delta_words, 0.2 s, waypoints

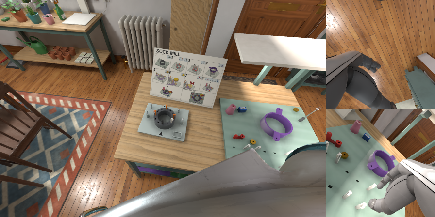R 598 589 164, -1 100 0, 14 0 99, 16, tips 15 25 125, 15 69 125, 7 43 74. L -254 787 -476, 15 25 -96, 18 -96 -22, 96, tips 15 12 123, 21 -106 124, 4 -106 125. Base. Head -21 54. Camera 1505, 0 81 59, 100 0 0

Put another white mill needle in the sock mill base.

R right 9 down 28 near 8 tipaway 0t500500500i500500500m500500500 L right 0
